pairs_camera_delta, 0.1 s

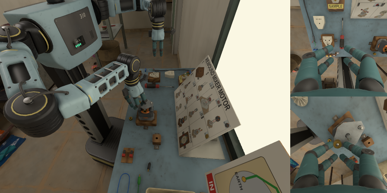R -43 36 646, 8 71 70, 73 44 -53, 22, tips 19 -19 132, 19 19 130, -19 10 131, -19 -10 131. L 75 -257 780, 7 71 70, -10 71 -70, 25, tips 19 21 131, 19 -21 131, -19 -21 131, -19 21 131. Base. Camera 619, -7 -71 -70

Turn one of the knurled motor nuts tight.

R: position x=+0 y=+1 z=+1 rotation rx=+0.0 ry=-0.2 rz=+0.2 grip=-1 thumb thumb_x=+0 thumb_y=+2 thumb_z=-1 index index_x=+0 index_y=-1 index_z=+0 middle middle_x=+0 middle_y=-5 middle_z=+0 ring ring_x=+0 ring_y=+5 ring_z=+0 | L: position x=+0 y=+0 z=+0 rotation rx=+0.1 ry=+0.0 rz=+0.0 grip=-1 thumb thumb_x=+0 thumb_y=+0 thumb_z=+0 index index_x=+0 index_y=+0 index_z=+1 middle middle_x=+0 middle_y=+0 middle_z=+0 ring ring_x=+0 ring_y=-1 ring_z=+1 | base forward=+0 left=+0 turn_left=+0.0
